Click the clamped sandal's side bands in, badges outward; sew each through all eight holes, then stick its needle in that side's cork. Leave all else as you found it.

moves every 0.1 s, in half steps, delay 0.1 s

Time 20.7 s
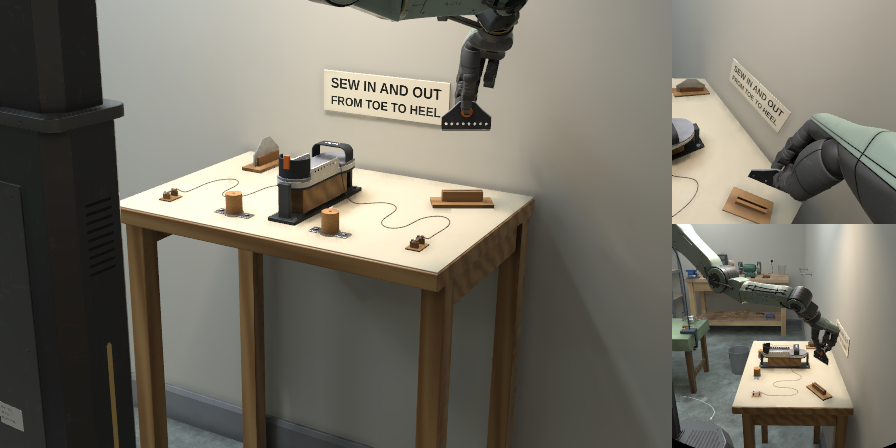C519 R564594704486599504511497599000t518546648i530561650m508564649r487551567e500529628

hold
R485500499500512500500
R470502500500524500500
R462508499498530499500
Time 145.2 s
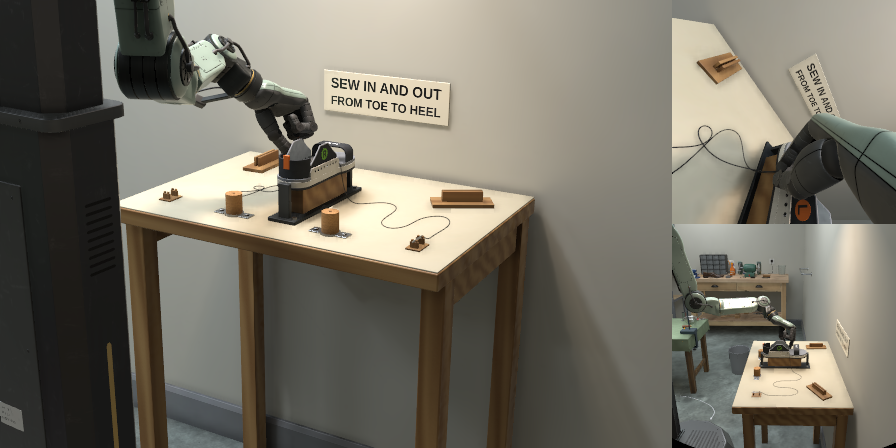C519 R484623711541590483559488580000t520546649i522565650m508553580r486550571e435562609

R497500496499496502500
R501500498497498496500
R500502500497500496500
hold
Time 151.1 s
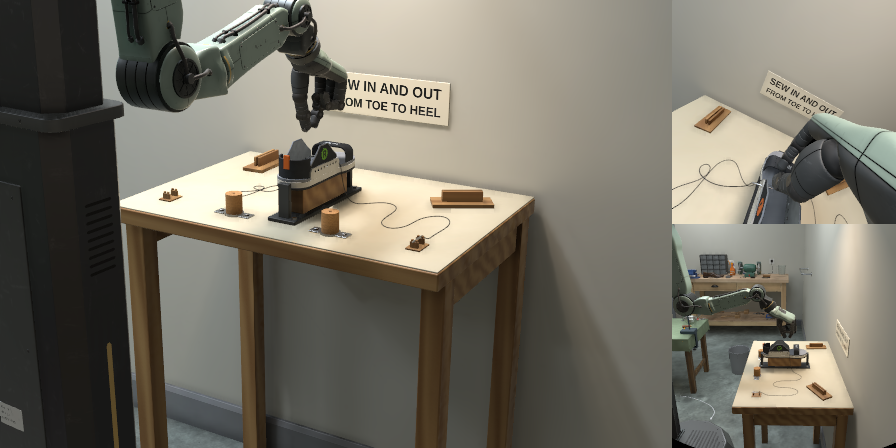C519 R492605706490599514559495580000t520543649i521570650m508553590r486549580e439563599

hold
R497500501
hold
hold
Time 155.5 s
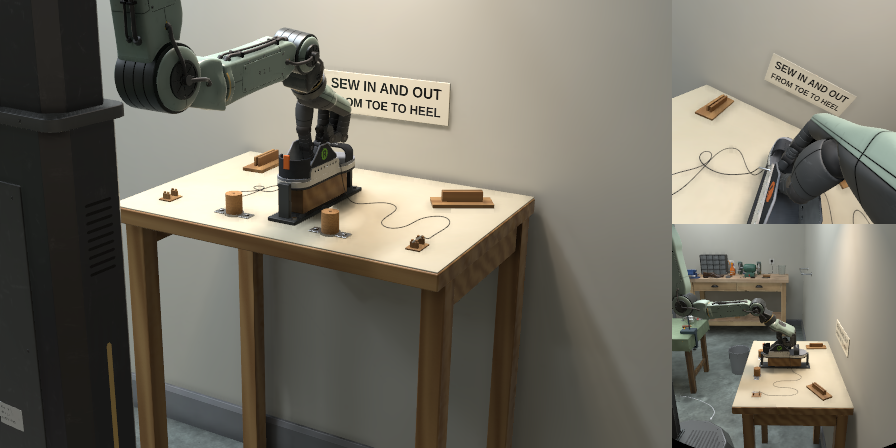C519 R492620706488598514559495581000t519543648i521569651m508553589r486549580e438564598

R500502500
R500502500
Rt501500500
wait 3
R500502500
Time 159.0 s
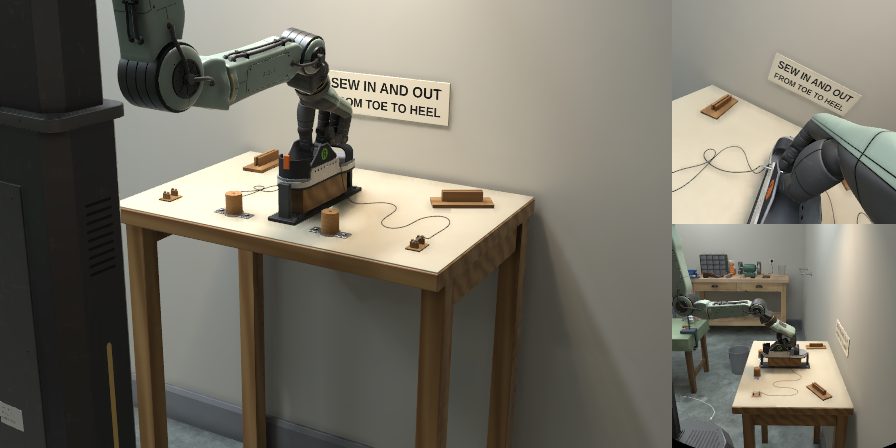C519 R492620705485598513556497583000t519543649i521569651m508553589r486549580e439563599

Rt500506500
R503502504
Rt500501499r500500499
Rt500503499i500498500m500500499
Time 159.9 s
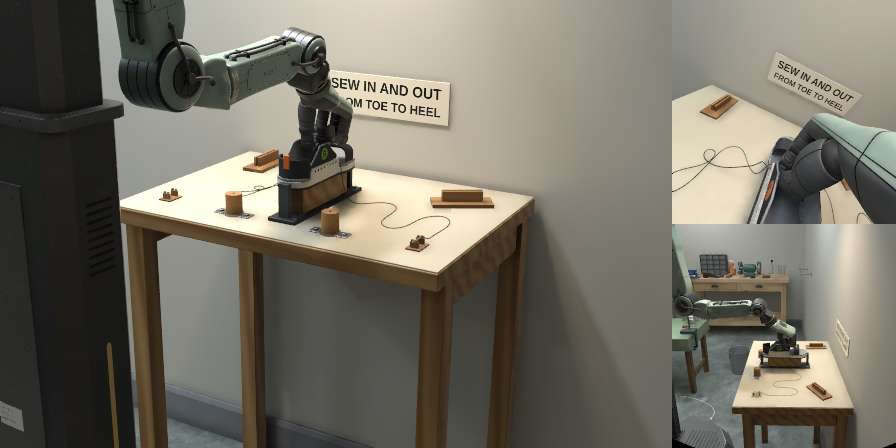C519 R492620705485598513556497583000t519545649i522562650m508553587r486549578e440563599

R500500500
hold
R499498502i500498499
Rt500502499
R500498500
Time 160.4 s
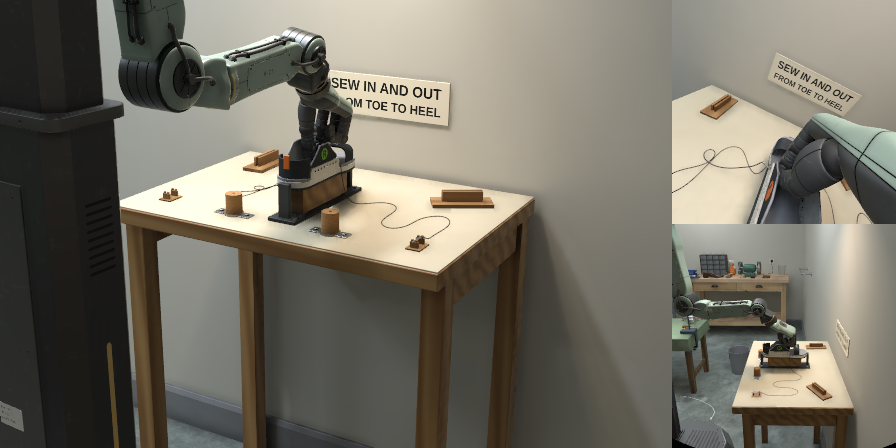C519 R492620705485598513556497583000t520547649i522562650m508553587r486549578e439563599

Ri500499500
hold
hold
hold
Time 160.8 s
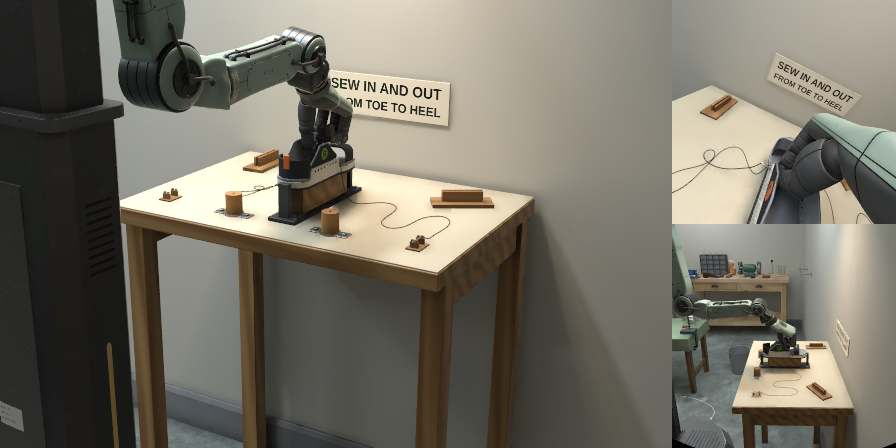C519 R492620705485598513556497583000t519548648i522562650m508553587r486549578e439563599

hold
hold
hold
hold
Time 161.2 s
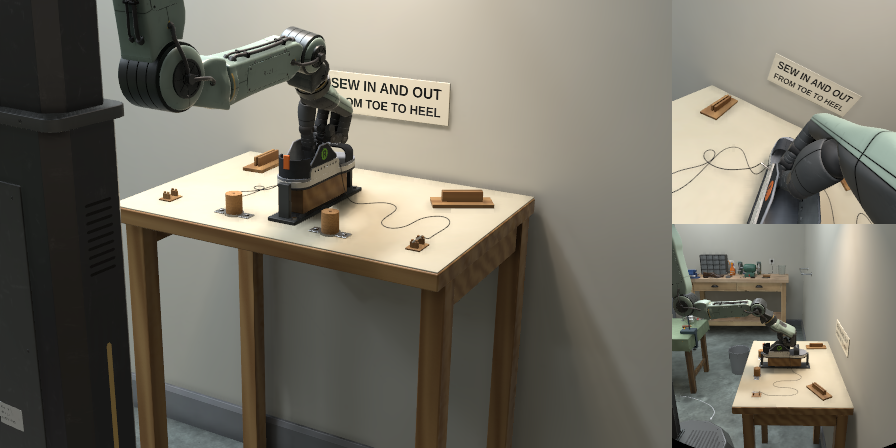C519 R492620705485598513556497583000t519547649i522562650m508553587r486549578e439563599

Ri500499500
R499500497t501499500i500502500m500500501r500500501
Rt500497500i499507500m500500502r500500502
Rt500497500i499508500
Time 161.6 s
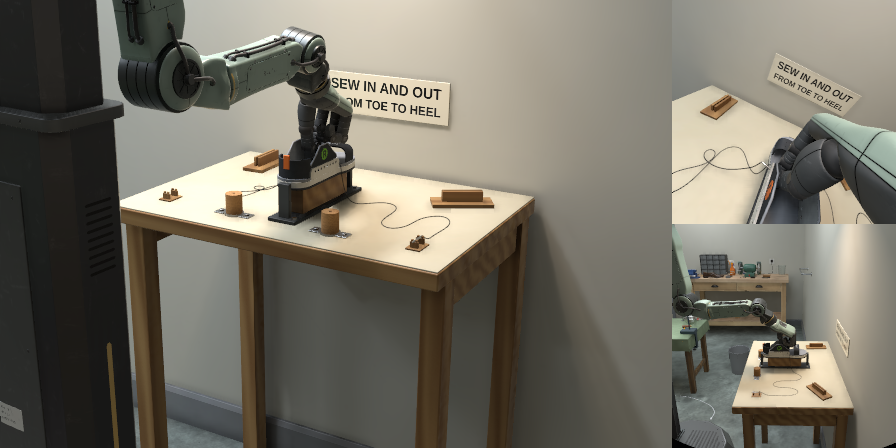C519 R492620705485598513556497583000t519545649i522562650m508553588r486548578e439563599

Ri499506500
Rm500500501
hold
hold
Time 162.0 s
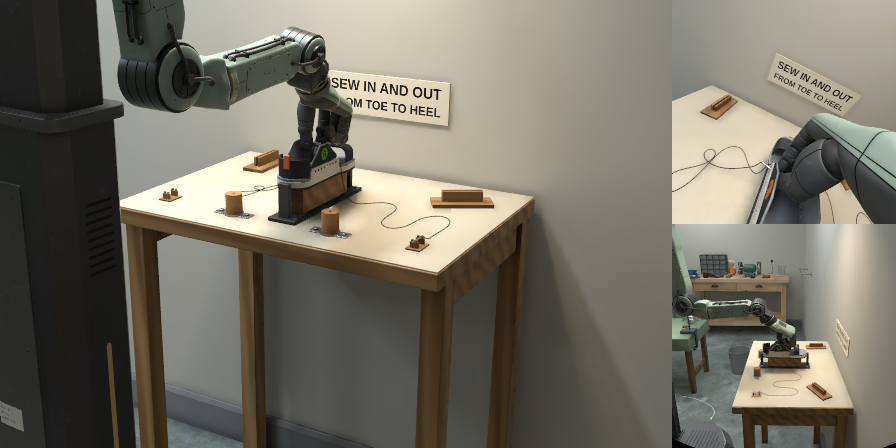C519 R492620705485598513556497583000t519543649i521569651m508553589r486549580e439563599

hold
hold
hold
R500496500
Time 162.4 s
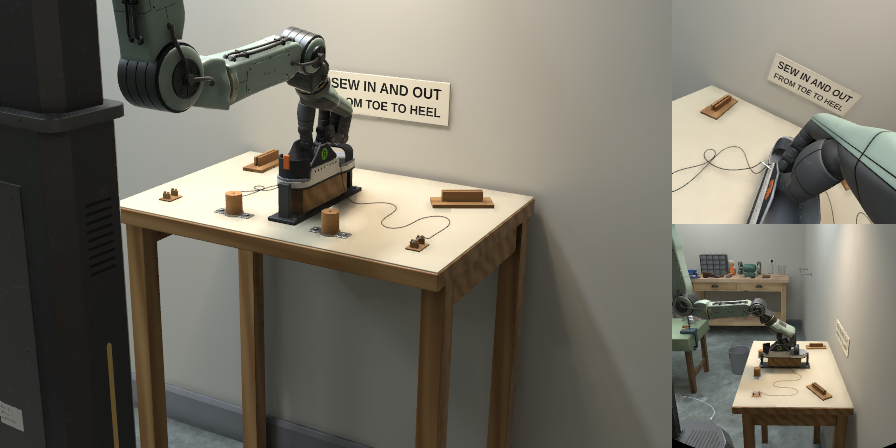C519 R492620705485598513556497583000t519543649i521569651m508553590r486549580e439563599

R504478497
R506456497
R503438499499500497500
R493432505495500493500t500499500i500501500
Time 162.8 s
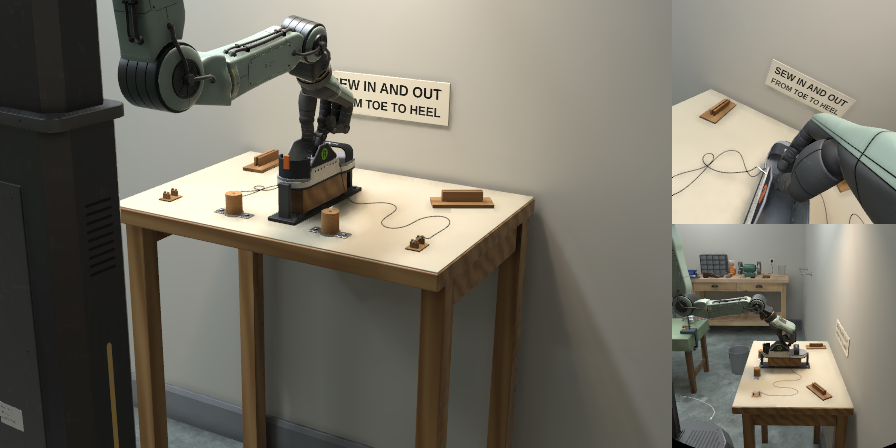C519 R493613705486598513556497583000t519543649i521569651m508553590r486549580e439563599

R476454514489502483500t501497500i500503500
R465482522485502473500
R469500519482502470500t500498500
R478508515482502470500
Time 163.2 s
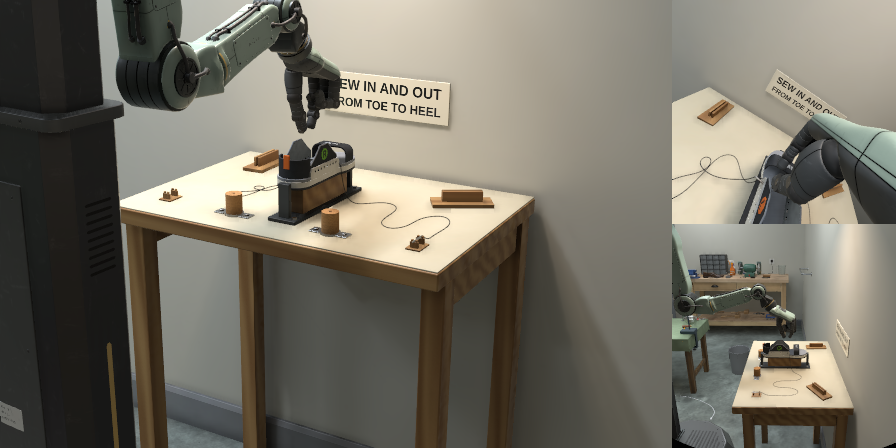C519 R489605707498600507557496582002t520541649i521571651m508553590r486549580e438563600

R484514512484502471500
R488516509485502469500
R489518508483502468500
R489518508482502470500
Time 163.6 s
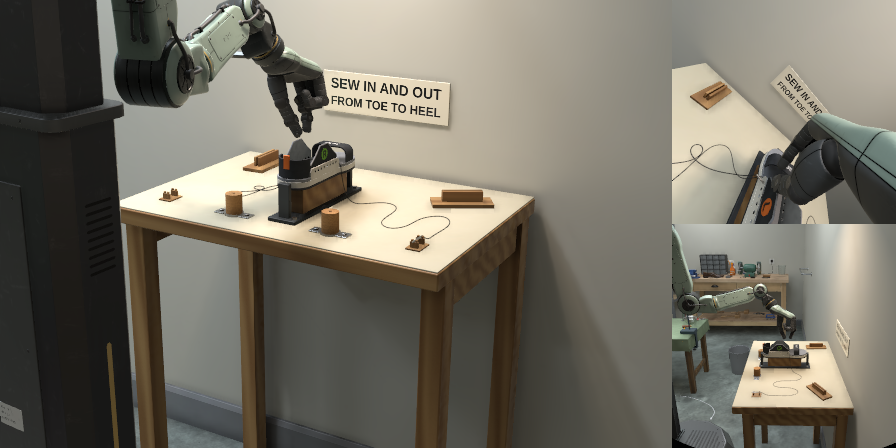C519 R486608709525597493557492582003t519541649i521572651m508553590r486549580e436563603

R489520508482502470500
R492520507484502471500
R492520507484502471500
R492520507482502470500
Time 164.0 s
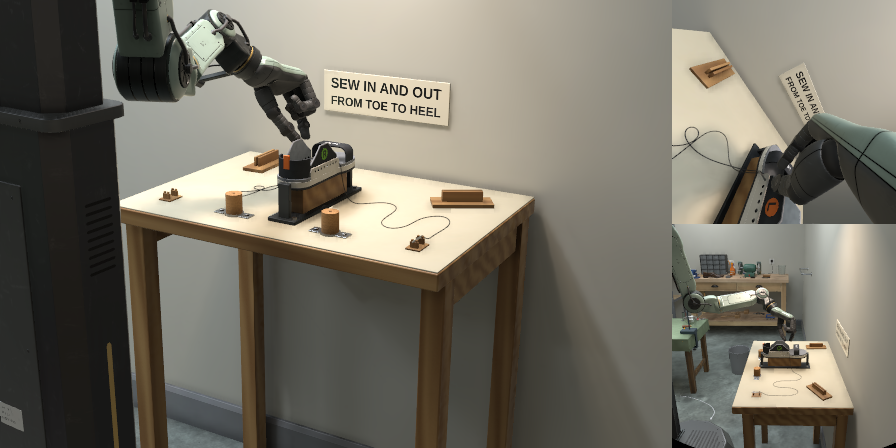C519 R485612710546587480556489582003t519541649i521572651m508553590r486549580e434562608

R492520507484502471500
R492520507487500474500
R494512503491500484500
hold
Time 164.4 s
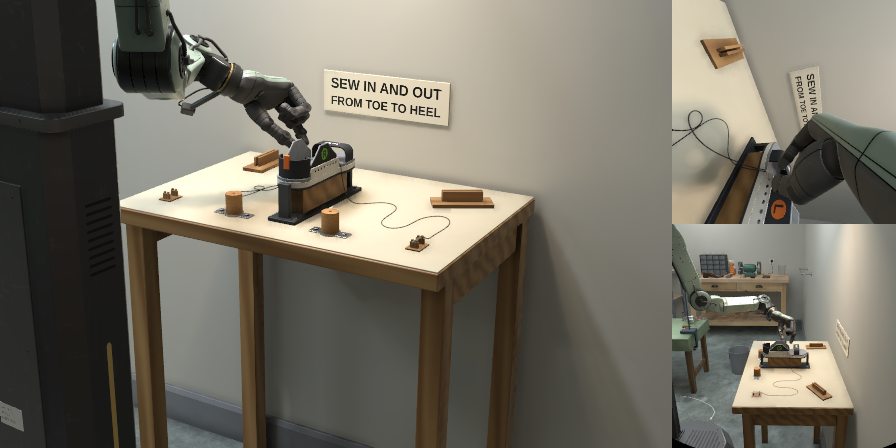C519 R484616711563572471554486583003t519541649i521572651m508553590r486549580e432561615

hold
hold
hold
hold
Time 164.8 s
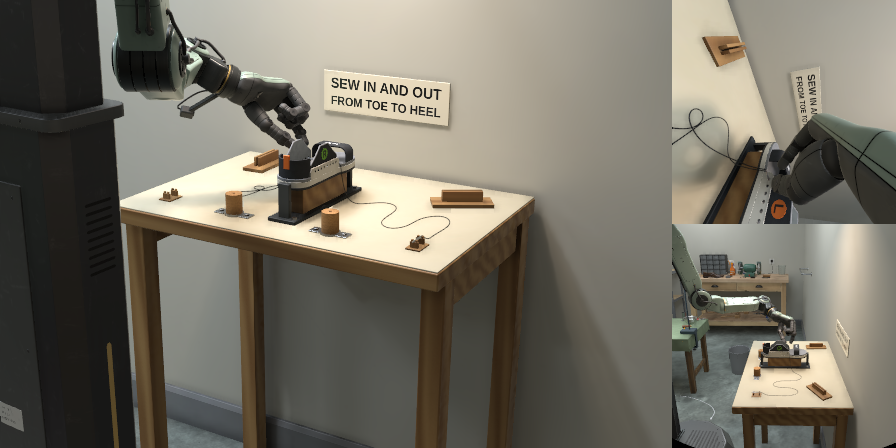C519 R483616711563572471554486583003t519541649i521572651m508553590r486549580e432560616

hold
hold
R503508499503502504500
R504516500505502507500
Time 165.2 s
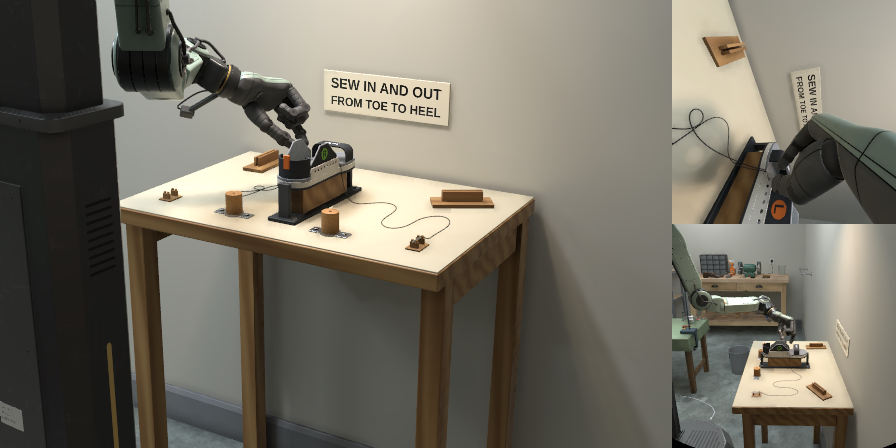C519 R483616711563572471554486583003t519541649i521572651m508553590r486549580e432560616

R504518500507502508500
R504518497507504508500
R506518497507502508500
R505516498507502508500
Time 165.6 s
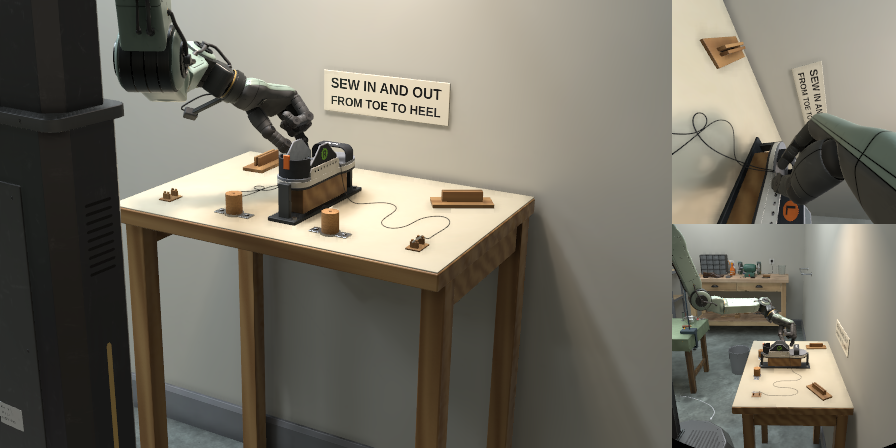C519 R484619711558577472557486581003t519541649i521572651m508553590r486549580e433560616

R503510499503502506500
hold
hold
hold
Rt500504500i500495500
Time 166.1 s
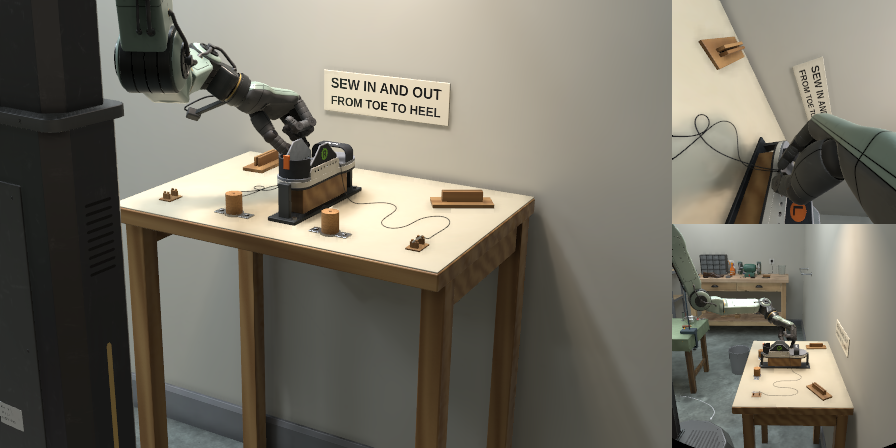C519 R485622711554580474558486580003t519541649i521572651m508553590r486549580e433561615

Rt500505500i500494500
Rt500505500i501493500
Rt500505500i501493499
Rt500505500
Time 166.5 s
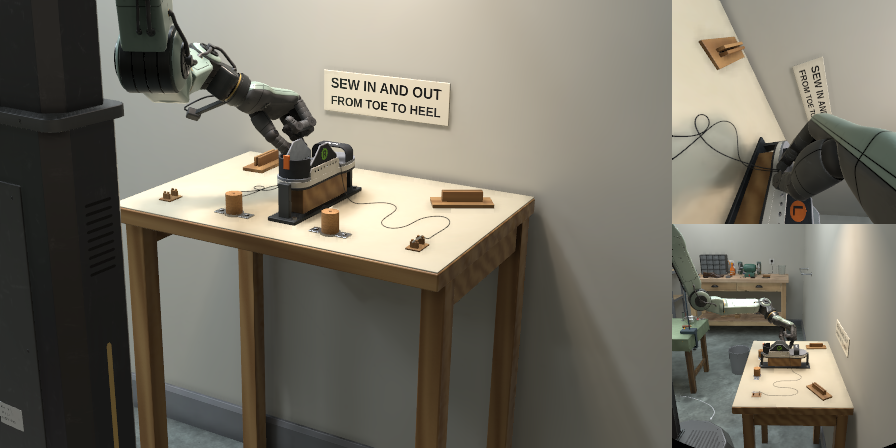C519 R485622711554580474558486580000t519545649i522566651m508553590r486549580e433561615

Rt500502499
Rt500506498i501492498m500500497r500500497
Rm500499496r500500496
hold
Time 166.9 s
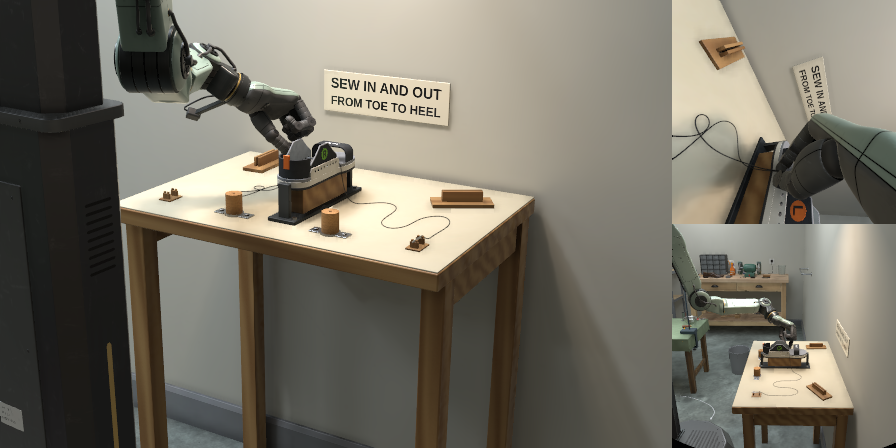C519 R485622711554580474558486580000t519546649i522564651m508553588r486549578e433561615

Rm500500496r500500497
Rt501508498m500500496r500500497
R498500499
R498502499m500500497r500501497
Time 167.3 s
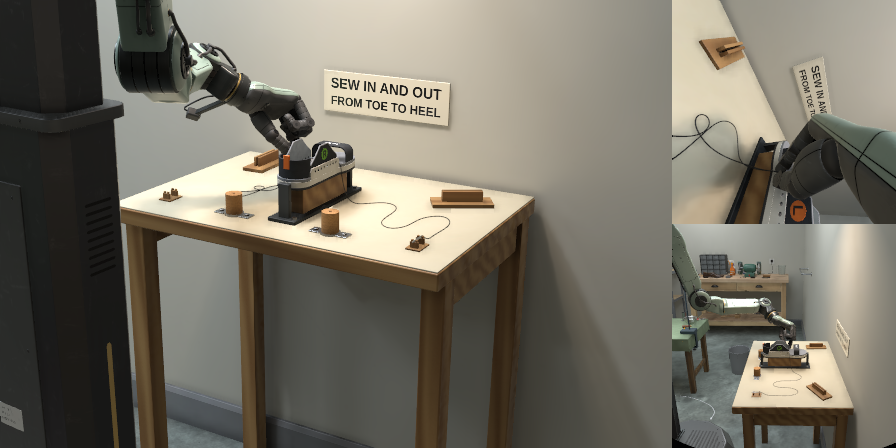C519 R485622711554580474558486580000t519545649i522563650m508552584r486549574e433561615

R497504496
R497504496
R496504498
hold
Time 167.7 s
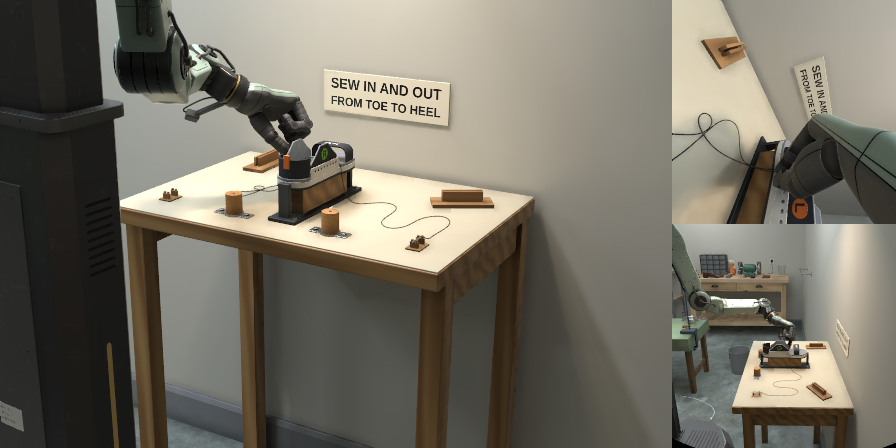C519 R484623710554580474558486580000t519545649i522563650m508552581r486550572e433561615

hold
hold
R500500500501496503500
R500500500500492504500
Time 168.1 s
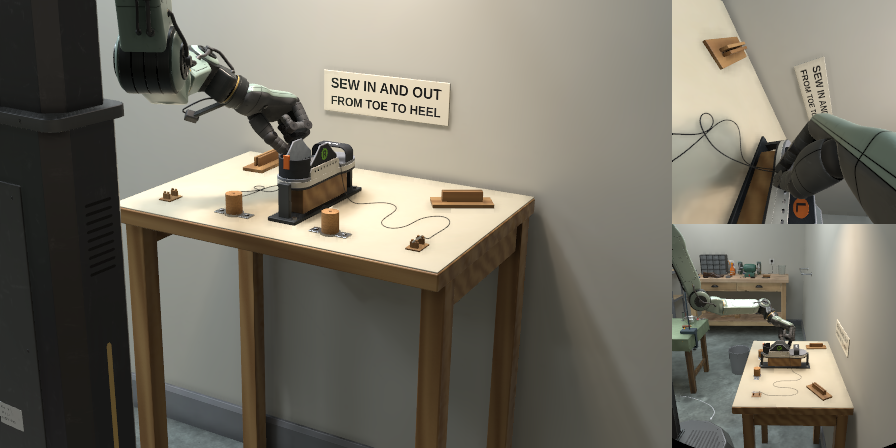C519 R484623710554580474558486580000t518546649i522563650m508552581r486550572e433561615

R501500498498492499500
R501500498496496495500
R500502500497498496500
hold
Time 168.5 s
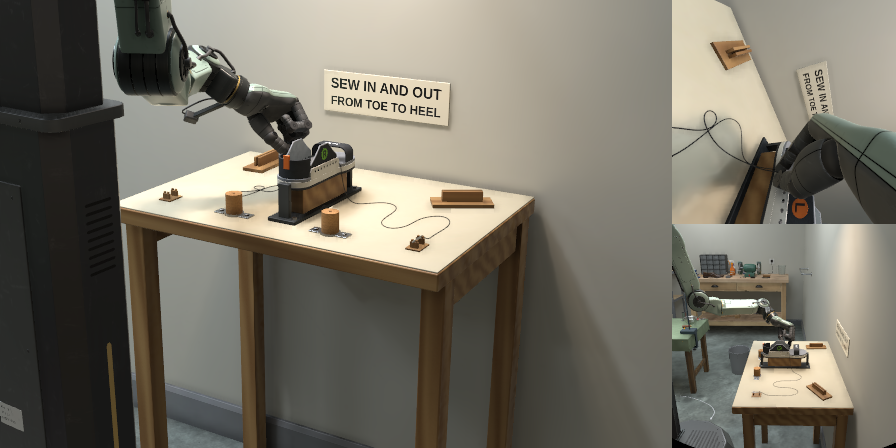C519 R484623710556579475554488583000t518545649i522563650m508552581r486550572e433561613

hold
hold
hold
hold
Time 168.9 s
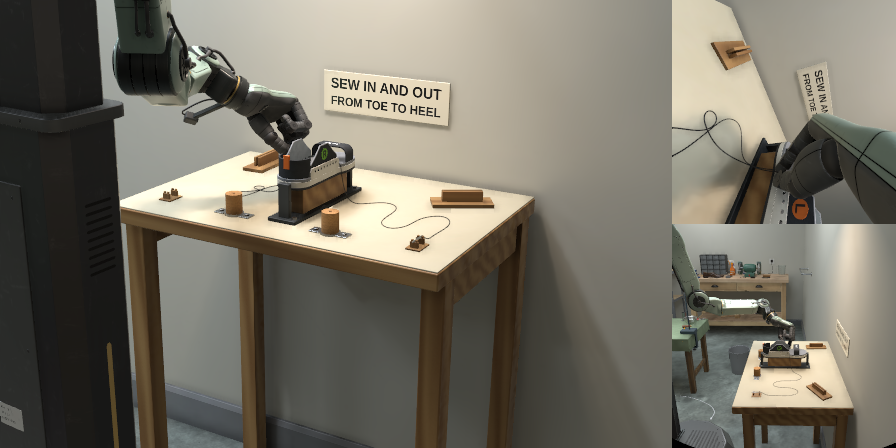C519 R484623710556579476554487583000t518545649i522563650m508552581r486550572e433561613

Rt502506498i501495498
Rt501502499i500500499m500500503r500500503
Rt501497499i499508500m500500507r500499507
Rt501497499i499508500m500501508
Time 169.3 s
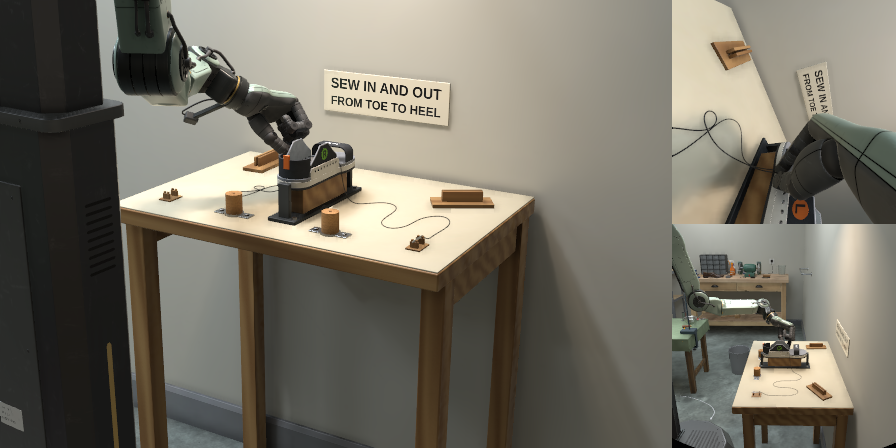C519 R484623711556579476554487583000t518543649i523561650m508552582r486549573e433561613

Rt501496499i499511499m500500506r500499505
Rt500497500i499506500
hold
hold
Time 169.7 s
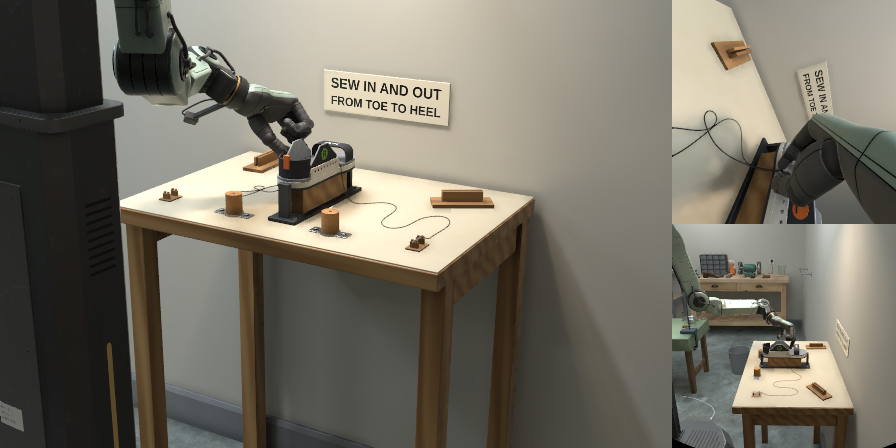C519 R484623711556579476554487583003t519540648i521572650m508552590r487548579e433561613

Rt500501500i500499500
hold
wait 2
R498498499
R490492501502506505500
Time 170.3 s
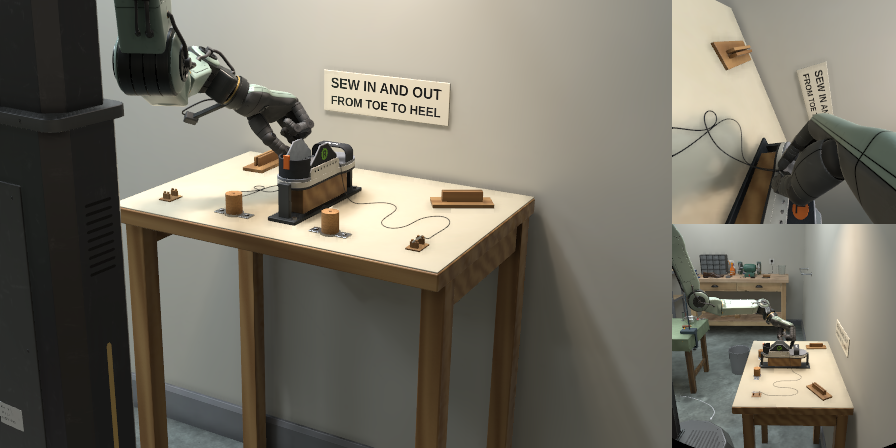C519 R484623710556579476554487583002t519541648i521572650m508552590r487548580e433561613

R485486503505512512500
R483486502509516516500
R482492499512520520500
R486496497514522524500
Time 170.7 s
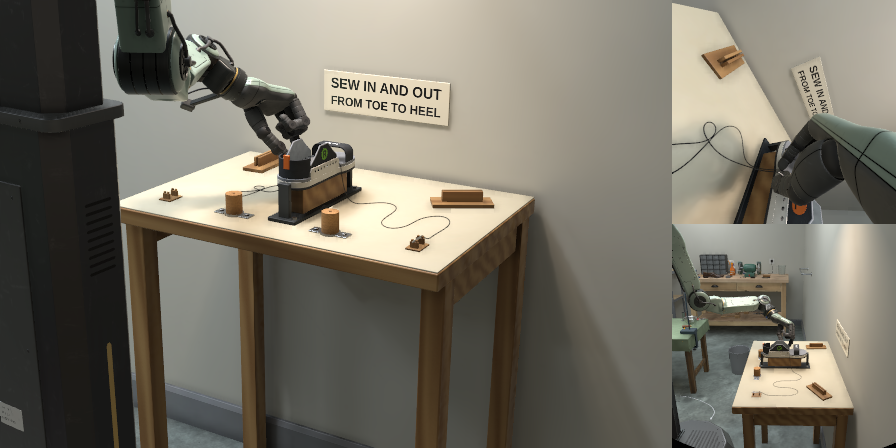C519 R480621711546585475563489577002t519541648i521572650m508552590r487548580e433561614

R490500497513522523500
R497512494510520519500
R501518494507516516500
R502514496504508509500
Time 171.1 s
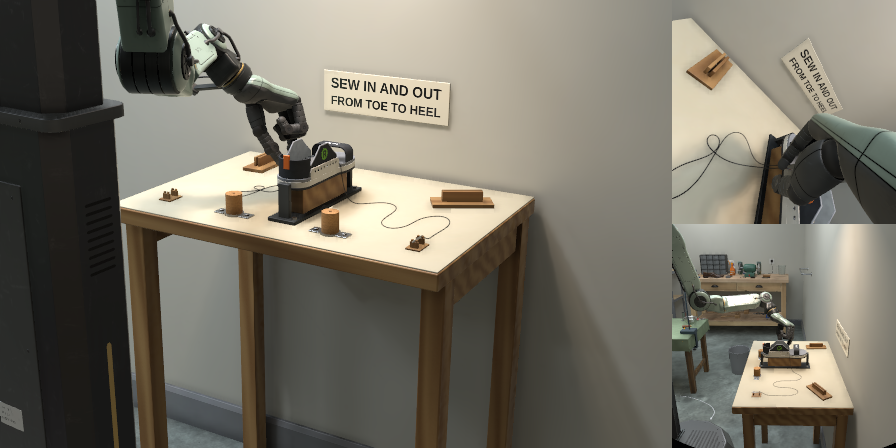C519 R478623710527593477576494565002t519541648i521572650m508552590r487548580e434561615

hold
hold
hold
R504500497
R506500497
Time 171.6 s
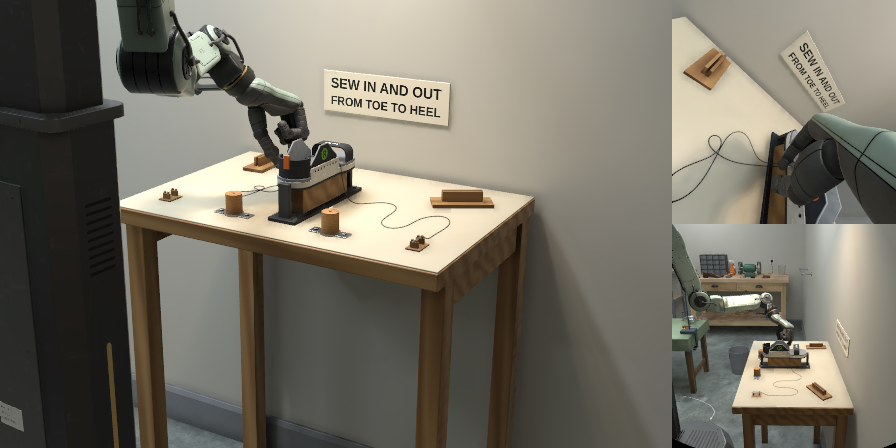C519 R478624709525594478577495564002t519541648i521572650m508552590r487548580e434561615

R506500497
R504498497
hold
hold
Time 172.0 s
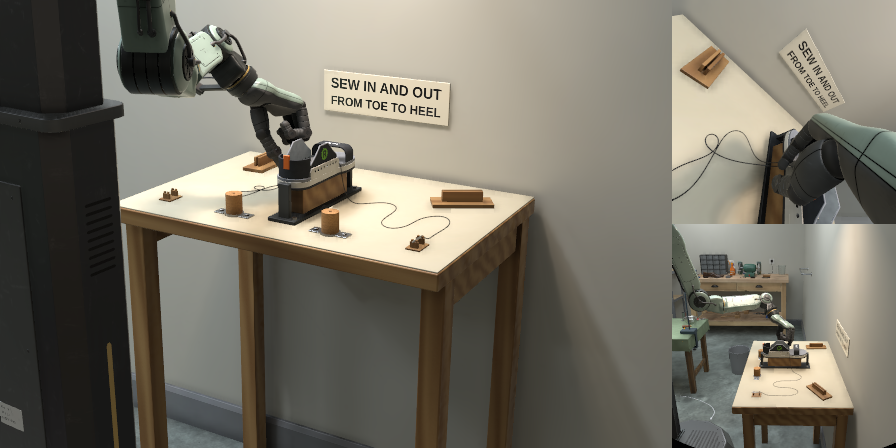C519 R479624709525594478577495564002t519541648i521572650m508552590r487548580e435561614

hold
R498492504497496494500
R496486507493490487500
R502484505488486480500
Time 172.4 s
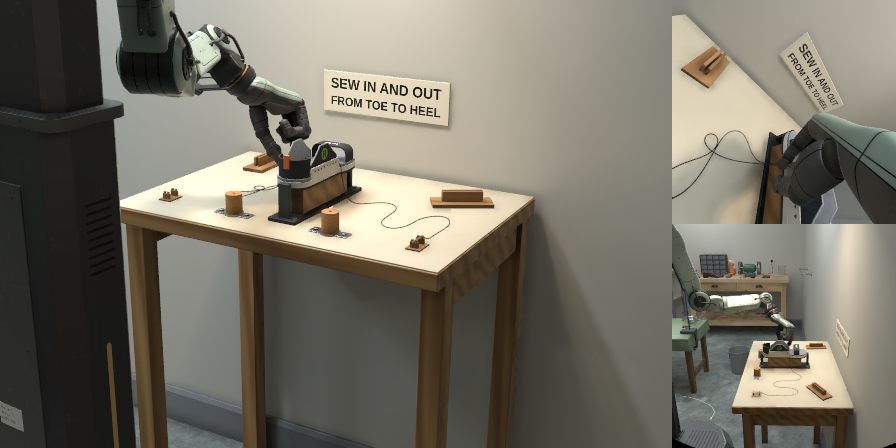C519 R479622709528593477575494565002t519541648i521572650m508552590r487548580e434561614

R507484504486484476500
R508484502486482476500
R511484501484480475500
R509484500484480475500
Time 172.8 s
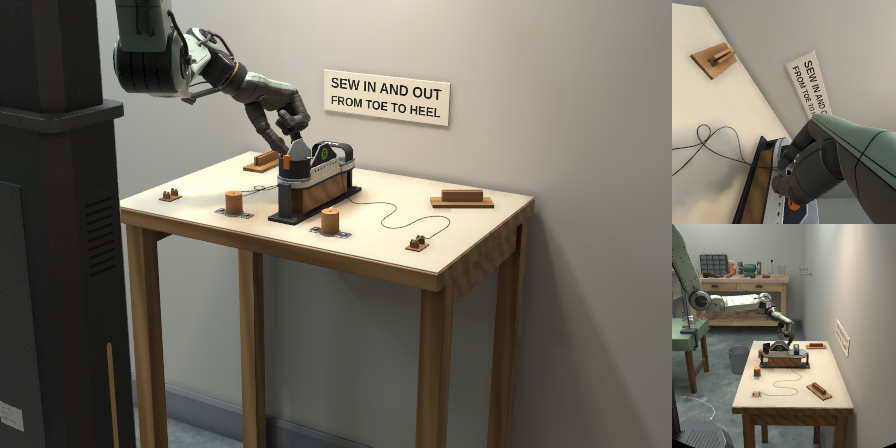C519 R481619710545585473566489574002t519541648i521572650m508552590r487548580e433561615

R508486502487484477500
R504494500493490487500
R502498501497496496500
hold
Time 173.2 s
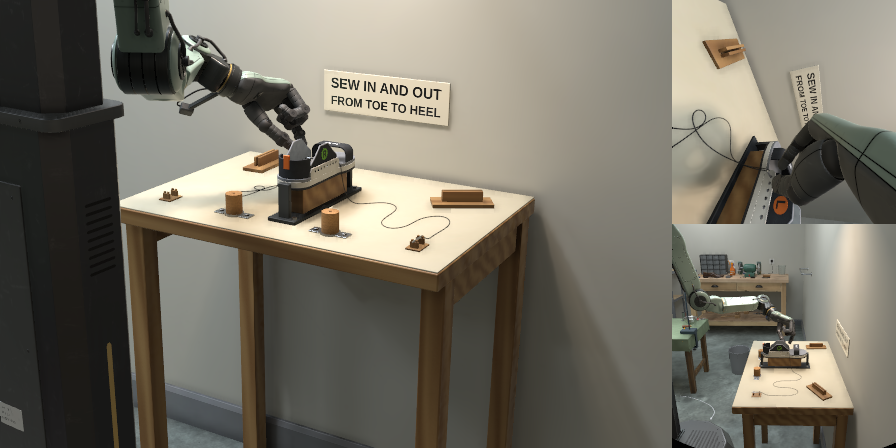C519 R483616710560574472555487582002t519541648i521572650m508552590r487548580e432561614

hold
hold
hold
hold
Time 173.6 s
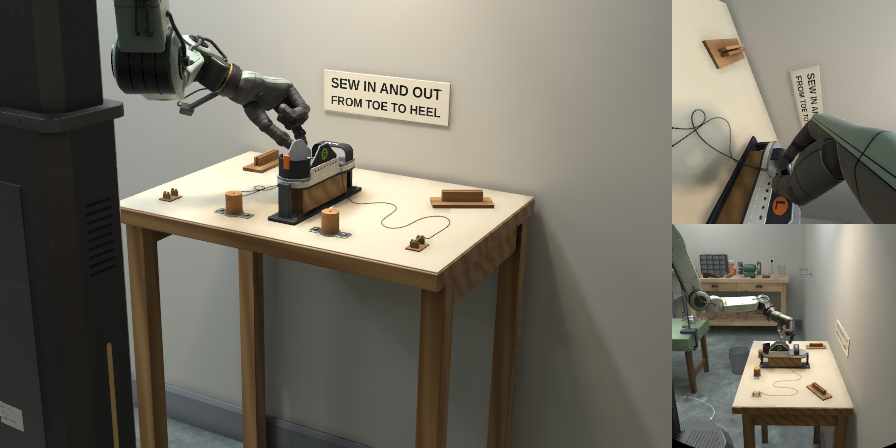C519 R483616710561574472555487583002t519541648i521572650m508552590r487548580e432561614

hold
R503508499502502501500t500499500
R504514497504502505500t500501500i500498500m500500498r500500499
R506516497505502507500t500500501i500499500m499500500r500500501
